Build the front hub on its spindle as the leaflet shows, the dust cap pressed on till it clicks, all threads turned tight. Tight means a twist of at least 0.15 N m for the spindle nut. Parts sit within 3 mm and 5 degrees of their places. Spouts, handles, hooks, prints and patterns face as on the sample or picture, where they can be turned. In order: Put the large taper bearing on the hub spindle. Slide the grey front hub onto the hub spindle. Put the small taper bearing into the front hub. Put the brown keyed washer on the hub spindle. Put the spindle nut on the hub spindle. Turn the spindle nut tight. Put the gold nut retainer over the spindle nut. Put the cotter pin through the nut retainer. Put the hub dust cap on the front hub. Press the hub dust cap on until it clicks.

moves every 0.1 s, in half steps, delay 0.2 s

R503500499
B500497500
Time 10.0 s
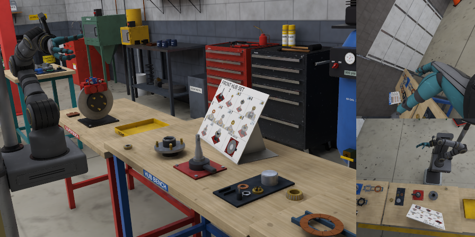C517 R423531565598492480485544411080t513490603i518589604m503590605e343555660

B500490500
B500480500
B499469500
B499459500
B499451499
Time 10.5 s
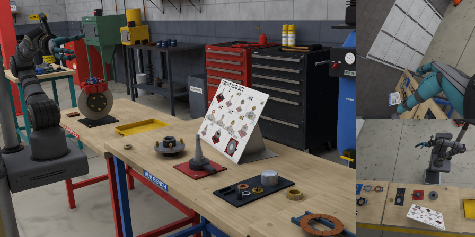C517 R426531561598492480485544411080t513490603i518589604m503590605e345555657

B499444499
B498438500
B498433500
B498430499
B499429499
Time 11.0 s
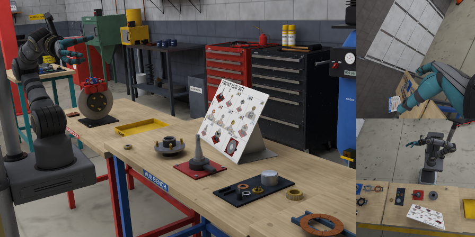C517 R438531535598492480485544411080t513490603i518589604m503590605e356555633

B499429500
B499432500
B498435500
B499441499
B499447499
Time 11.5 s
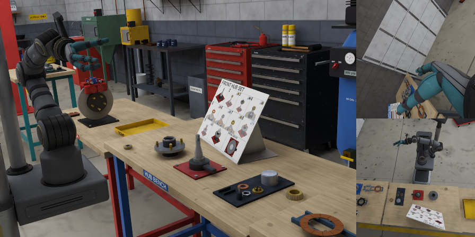C517 R454531502598492479485544411080t513490603i518589604m503590605e373555601

B499455500
B499464500
B499474500
B500484500
hold
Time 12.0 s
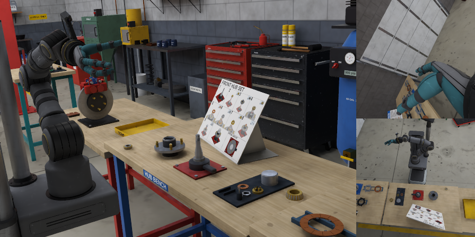C517 R465531480597492479485544412080t513490603i518589604m503590605e384555577

hold
hold
hold
hold
R503502499
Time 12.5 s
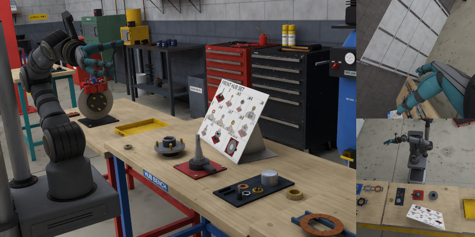C517 R466531478597492479485544411080t513490603i518589604m503590605e386555574

R503510499e500510500
R503524499e500524500
R503542499e500540500
R503556499e497550501
R503560499e497554501
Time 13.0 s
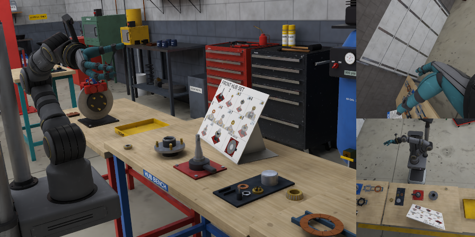C517 R466534478597492479485544411080t513490603i518589604m503590605e386557574

R503558499e497554501
R504554501e500552500
R504552501e500550500
R503550499e500548500
R503546499e500548500
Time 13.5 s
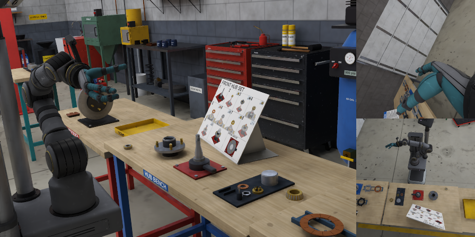C517 R466546478597492479485544411080t513490603i518589604m503590605e385568574

R503546499e501548498
R503548499e501550498
R503548499e503550499
R503540499e504548498
R503524499e504534498
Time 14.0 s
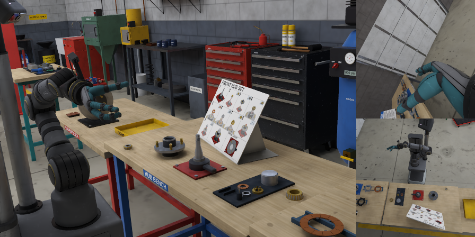C517 R466557478597492479485544411080t513490603i518589604m503590605e385579574

hold
hold
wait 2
Rm500498500
Ri498500500m500483498
Ri496500500m500460486
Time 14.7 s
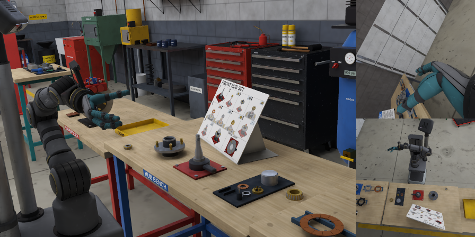C517 R466561478597492479485544411080t513490603i518589604m503590605e386585574

Ri496500500m501453466
Ri497500500m502466461
Rm502486472
hold
Rm500499496
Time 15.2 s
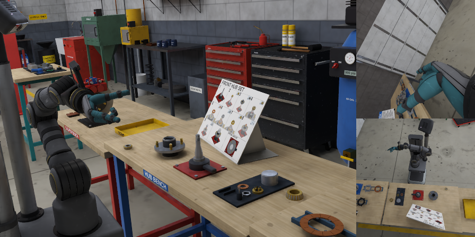C517 R466561478597492479485544411061t513490603i513589604m505538570e386585574

hold
R507502500499498502500m500500499
R518502502497494508500
R536502504495486518500e505478482
R560504511489476531500e512462467
R584508517486466543500e518450452
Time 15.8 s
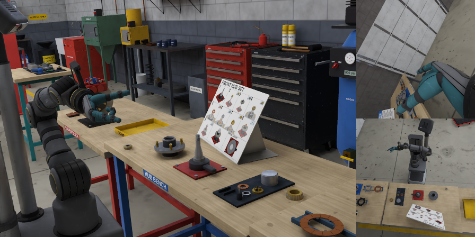C517 R467561478598493480485543411060t513489603i513589604m505536563e386585573

R608514528480454552500e521440435
R626522538475442556500e526434417
R646534548471430551500e533432399
R659548560469422540500
R673566576469418532500
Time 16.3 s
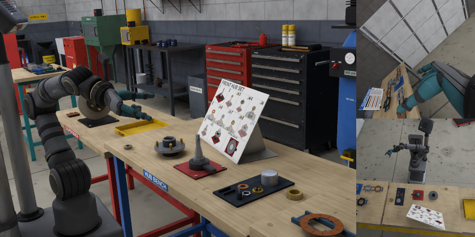C517 R485564484597523506499530405061t513489603i513589604m505537562e390574562

R678582596467416528500
R675596620465416525500
R663606639462418521500
R642614651463422516500
R618614655465428513500
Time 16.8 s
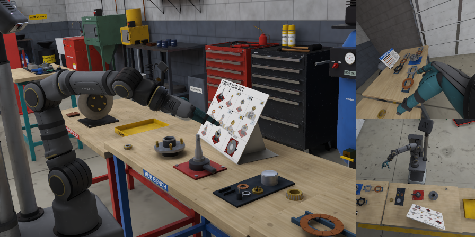C517 R519579502570554548549513414061t513489603i513589604m505537562e403562538

R595610649470436509500
R570596633474446507500
R550580610478456505500e570516503
R531558580484470502500e548512510
R517534547492482502500
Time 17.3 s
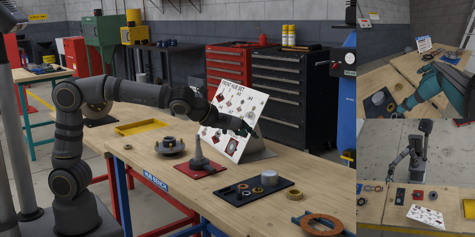C517 R543603534534573559585502448061t513489603i513589604m505537562e426562529

hold
hold
R500500500
hold
hold
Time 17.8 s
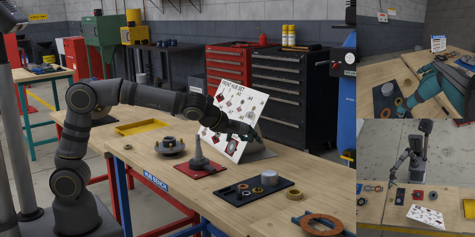C517 R547611545524578558592500461061t513489603i513589604m505537562e433564530

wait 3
R514514497t500505501i500495501
R530530494t500511501i500490501
R555556489t500512503i500489503m500500499
R574572486t500502500i500497500m499500500
R586586485501502498500t500502500i500497500m499500500
R592592484t500515500i500483500m500500499
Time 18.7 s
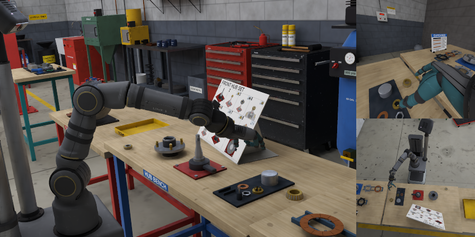C517 R552617544524578558592501461046t513499606i513580606m505537562e438566530

R595594484t501530499i501471497m501500497
R594596485498502499500t502534496i503467493
R588594491t500488499i500518498m500500502
R576588497t499494500i498511501m500500503
R554572505501502498500t499489500i498513501
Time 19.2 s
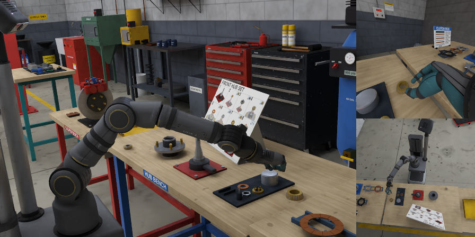C517 R572637540525578558592500460002t514527604i515548604m506537560e458579527

R532554509t499494499i499504499
R515530510t500488499i500511499
Rt500486500i500513500
Ri500509500
hold
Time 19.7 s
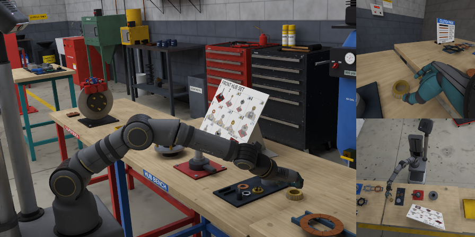C517 R581650541526578558591500459034t513507605i513572605m505537563e469592527

hold
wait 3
R502502501
R502506504
R506508506
R504510508
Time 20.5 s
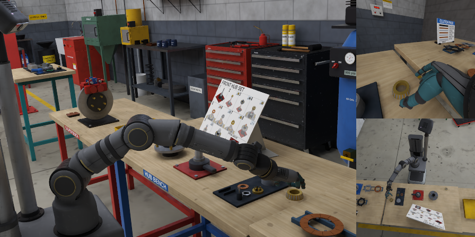C517 R582650542526577558591500459045t513500605i513578606m505537563e470593527

R506510506
R506510506
R506508509
R505508511
R505506511
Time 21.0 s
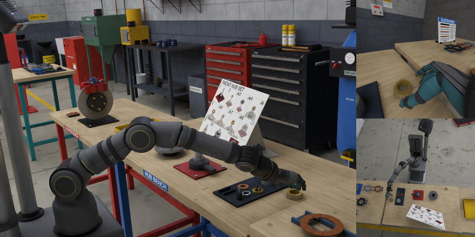C517 R583653543526577558591500459045t513500605i513578606m505537563e471594527

R505506511
R507506512
R507506512
R505506511
R504506512
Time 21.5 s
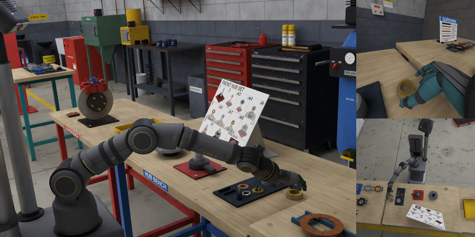C517 R584654546526578558591500459045t513500605i513578606m505537563e472596529

R504506512
R505508511
R504510505
R502514501
R500514500
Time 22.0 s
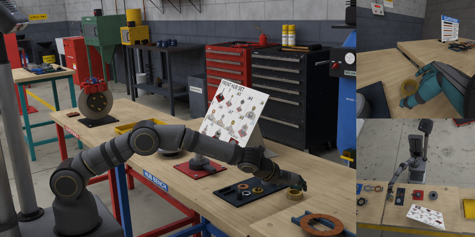C517 R585656548526578558591500459045t513500605i513578606m505537563e473598530

R500514500
R500514500
R500514500
R500514500
R500514500
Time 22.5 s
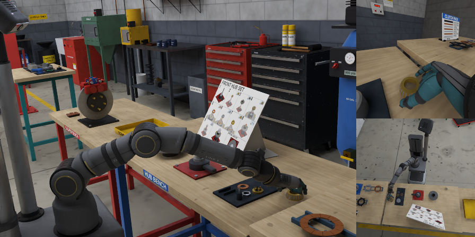C517 R585659548526577558591500459045t513500605i513578606m505537563e474600530

R500512500
R500512500
R500512500
R500514500
R500514500
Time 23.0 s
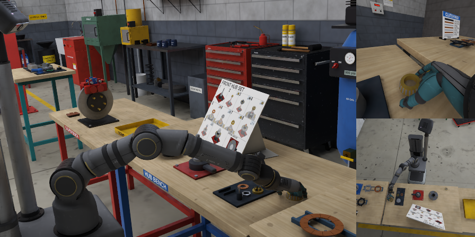C517 R585662548526577558591500459045t513500605i513578606m505537563e474601530

R500498500t499499500i500501500
R501498503t499505500i500495500m500500499
R501498503t499511501i500489501m500500497
Rt499516500i500485500
Rm500500497
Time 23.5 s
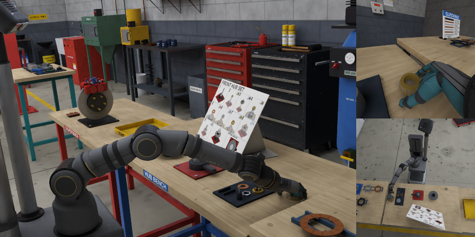C517 R585662548526577558591500459043t514501605i513577606m505537562e474602529

Rt499511499i500489499m500500497
Rt499505499i500495499
R505500503t499495499i500504499m500500497
R509500504497500501500
R513500506m500500501
R511500505t499500500i500501500m500500506
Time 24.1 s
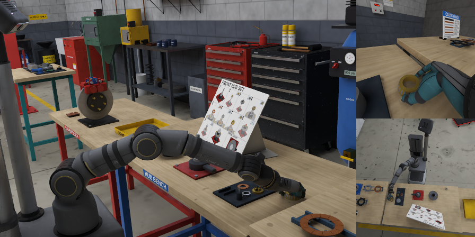C517 R585662548526578558591500459033t514508605i513570605m506537557e474602530

Rt499496500i500505500m500500505
Rt500495500i500505500m500500504
hold
Ri500502500
Rt499502500i500497500
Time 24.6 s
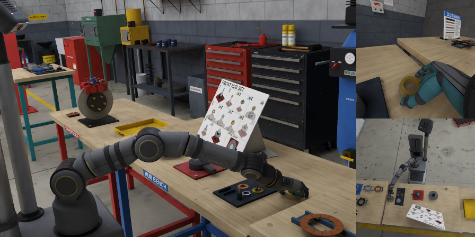C517 R587662549526578557591500459043t513501604i513577605m506537561e475604531

Rt499506500i500494500
hold
Rt500506500i500494500
Rt500505500i500494500
Rt499500500i500495500
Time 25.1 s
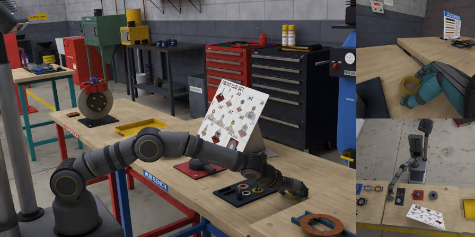C517 R587662549526578557591500459039t513503604i513573605m506536562e475604531

Ri500495500
Rt499504500i500497500
Rt500515500i501489499m500500498
Rt501524498i502481497m500500497
Rt501525497i502478495
Rt501526496i502476495m500500497
Rt501525496m500500497
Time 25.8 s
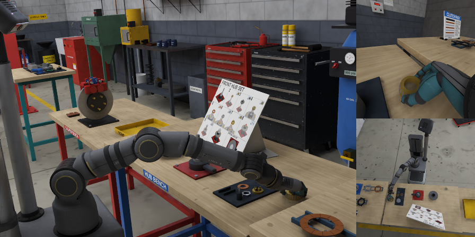C517 R587662549526578557591500459032t513507605i513567605m506537560e475604531

hold
Rm500500497
hold
R500498500
R499484502m500500498
R495464504500498500500
R483440518500492500500
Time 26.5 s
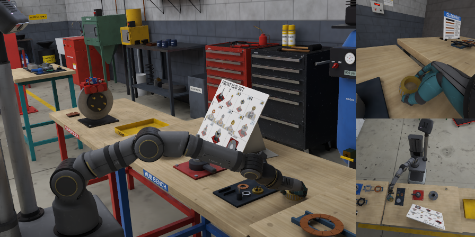C517 R587662549526578557591500459032t513508605i512567605m506537555e475604531

R465424535500486500500m500501499
R445424555500478500500t502525495i504475493
R429430568500472500500
R420438577502468501500
R419440583502466501500
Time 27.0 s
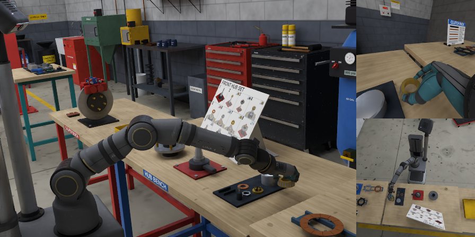C517 R581649556521578559595499467029t513509605i513565605m506537553e471595532

R419442583499466502500
R419442583499466502500
R417442582500468500500
R417442582502468501500
R419442583502468501500
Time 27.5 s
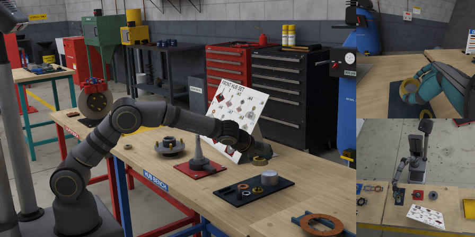C517 R563637573505579562600500491029t513509605i514565605m506538553e460581532

R419444583501466503500
R420446581499466502500
R419446583500466500500
R418452585500466500500
R417456586500466500500
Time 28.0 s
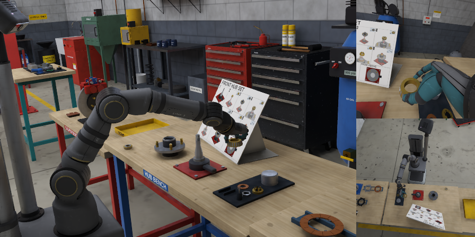C517 R544625591490578561599500516029t513509605i514565605m506538553e451573534

R415470585500466500500
R413486589502464501500t504525495
R418506585501466503500
R425522577501470503500
R443528558500478500500
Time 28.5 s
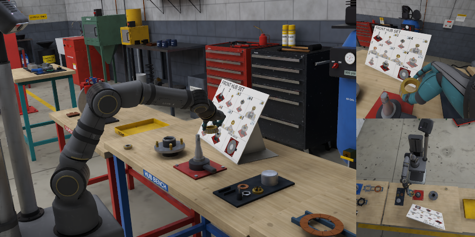C517 R525619610475578557592500540029t513509605i514565605m506538553e445569536

R463528538500486500500
R481518518500492500500
hold
hold
hold
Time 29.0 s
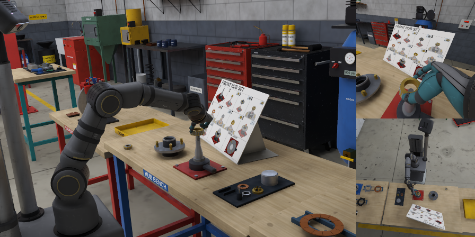C517 R515624620467578553585501552029t514509605i514565605m506538553e445570539

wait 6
R501498498
hold
hold
R503504499497500498500
R504514501494500498500
R504534501494500498500
R503552499
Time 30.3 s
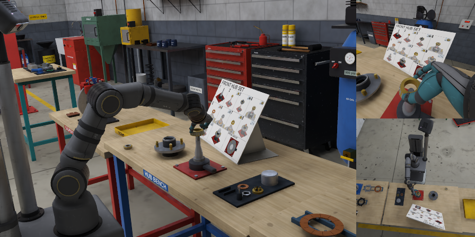C517 R515624620468579552585501552029t514509605i514565605m506538553e445570539

R501562498498500499500
R499566497
R498564499
R498564499
R501554498
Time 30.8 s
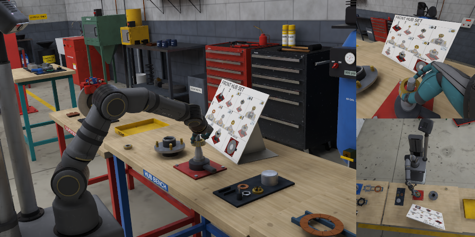C517 R516636620468580550585501552029t514509605i514565605m506538553e449572539

R501542498
R503530499
R502524501t500527495i502477494
R501520503
R501518503
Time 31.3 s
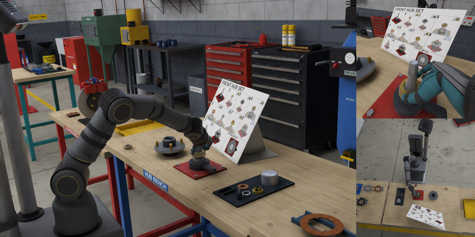C517 R516646620468581550585501552030t515508605i513564605m506538553e453575538

hold
hold
R501508503
hold
hold
R502500501
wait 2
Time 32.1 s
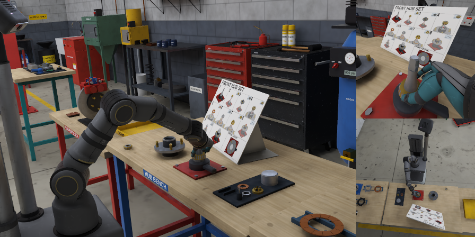C517 R516648620468580550585501552030t515508605i513564605m506538553e455576538

hold
R502500501
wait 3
Rt500519498i501484497
Rt500506500i500495500
Rt500499500i500501500
Rt500499500
Rt500499500i500502500
Rt500499500i500503500
Rt500496500i500508500m500500502
Rt499493499i500510500m500500505
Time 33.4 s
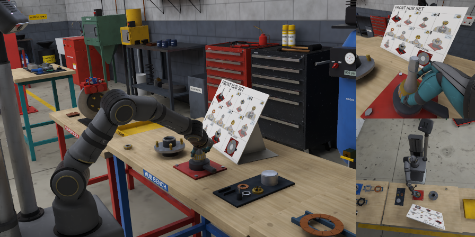C517 R516648620468581550585501552035t514504605i513566605m506538553e455576538

Rt499496500m500498506
Rt499500500m500499506
R502496497t499500500i500504500m500500505
R508486488i500504500
R515470477t500499500
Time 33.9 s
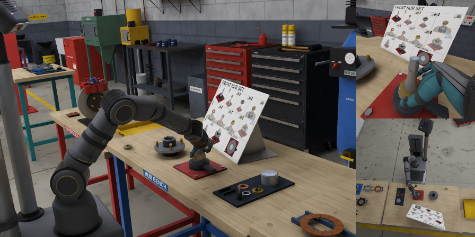C517 R516648620468581550585501552043t513500604i512576605m506536560e455576538

R524446463
R529426452
R534414445
R534416445
R529430457
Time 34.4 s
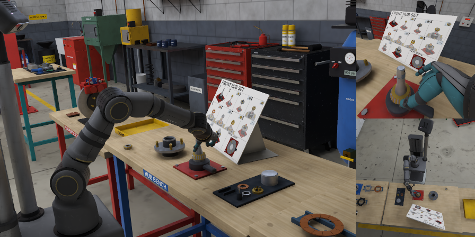C517 R520639614468581550585501552046t513499604i512580605m506537562e452574537

R522450467
R512472482
hold
R501496498
hold
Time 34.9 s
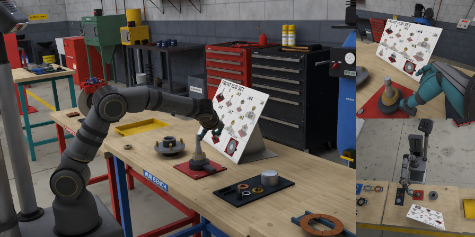C517 R525627606468581550585501552046t513499604i512580605m506537562e449572535

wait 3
R500500500
hold
hold
R500500500
Rt500499500i501502500m499500505
Rt500496500i503505500m499503519
Rt500493499i504508499m498522536
Rt500492499i504507499m498542536
Rm499549523
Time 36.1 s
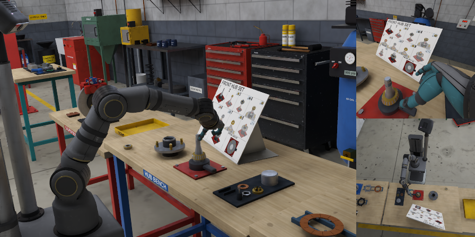C517 R525626606468580550585501552049t513498604i514582605m505536569e449572535

Rm500528508
Rm501517500
hold
hold
R489502517497498498500t500507501i500497501m500496500
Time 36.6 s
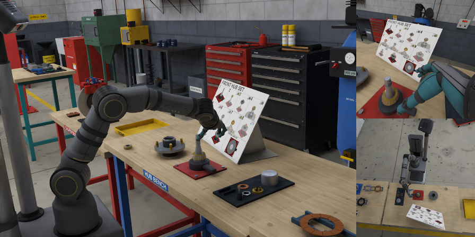C517 R525626606468580550585501552080t512490603i517589604m503585606e449572535

R477506538492494494500t500504501i500495501
R459510566486488488500t500507501m500495500
R445514586479486484500t500505500i500495500m500495500
R434514603477482480500t500502500i500498500m499500500
R429516611476482479500t500506501i500495501m500497500
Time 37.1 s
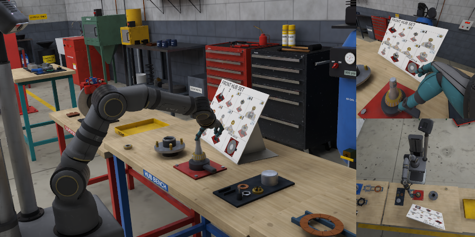C517 R521628611469583546584501555077t513495604i517584605m504584605e448571537

R428516613474480478500t500501500i500498500
R425518613474480478500t500506500i500497500
R425516613475482476500t500513500i500493500m500496500
R425518613478482476500t500498500i500501500m500499500
R424518615478482476500
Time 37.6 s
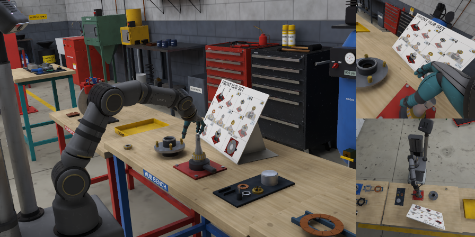C517 R507632634478594525575500566066t513501605i517579606m504581605e444571549

R425520613478480476500
R429524607479482477500
R438530593483484479500
R456534567488488485500
R475534538494492491500
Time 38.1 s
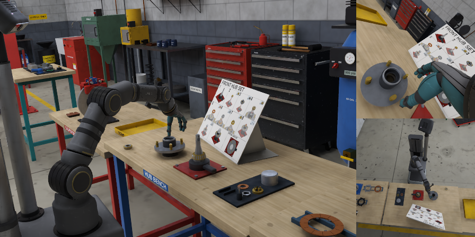C517 R491636658493600506565500576067t513500605i517580606m504579605e440578567

R491524513
R498512503
hold
hold
hold
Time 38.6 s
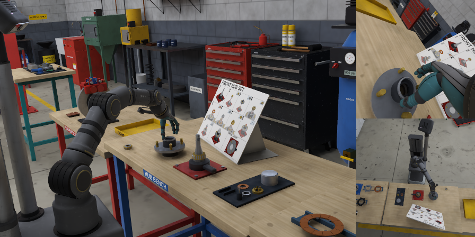C517 R485643667500600500561500580068t513499605i517580606m504580605e438583574

hold
hold
R502498497
hold
R502496497
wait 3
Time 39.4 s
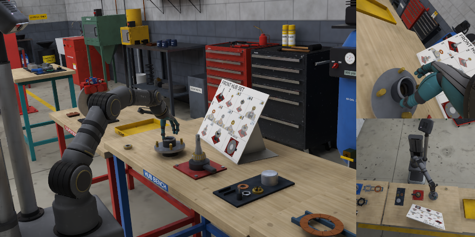C517 R485643667499600500561500580068t513499605i517580606m504580605e438583574

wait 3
R498512499499502497500
R498524499
R498538499
R501542498
R500538500
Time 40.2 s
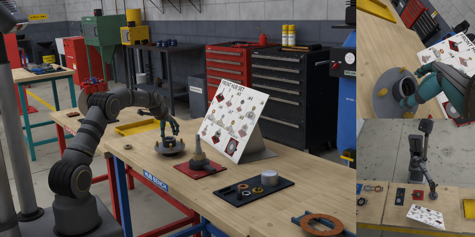C517 R485645667501600500561500579068t513499605i517580606m504580605e437583575

R500532500
R501520498
hold
hold
Rt500501500i500499500m500497500
